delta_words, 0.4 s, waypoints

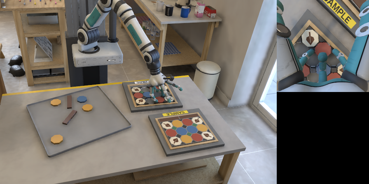R 192 916 1261, 31 93 -21, -95 30 -7, 104, tips 0 -119 127, 111 -36 130, 24 33 149, 12 -17 93, -37 -10 148. Base. Camera 969, 4 58 82, 100 -6 0

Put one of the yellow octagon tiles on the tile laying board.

R up 3t500500500i500500500m500500498r500500500l498498499 B500500500
